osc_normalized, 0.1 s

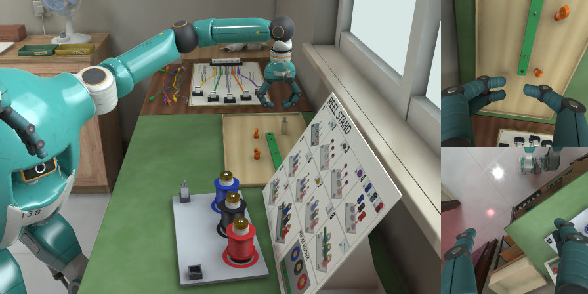R 379 -223 280, 0 0 -100, 0 100 0, 126, tips 0 -75 146, 12 74 147, -12 74 147. L 460 610 101, 0 -1 -100, -75 -66 0, 25, tips 0 22 130, 12 -21 131, -12 -20 130. Base. Camera 1009 -551 628, -49 74 -46, 84 54 -2

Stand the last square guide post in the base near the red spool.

[0.000, 0.000, 0.000, 0.000, 0.000, 0.000, -1.00, 0.000, 0.000, 0.000, 0.000, 0.000, 0.000, 0.000, 0.000, 0.000, 0.004, 0.079, -0.034, 0.000, 0.000, 0.000, 0.60, 0.000, 0.000, 0.000, 0.000, 0.000, 0.000, 0.000, 0.000, 0.000, 0.000, 0.000, 0.000]
